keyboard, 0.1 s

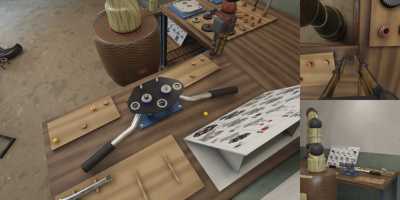R 302 547 679, 0 100 0, 87 0 49, 30. Camera 1422, -6 82 57, 100 7 0

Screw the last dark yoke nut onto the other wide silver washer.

> a1 f2
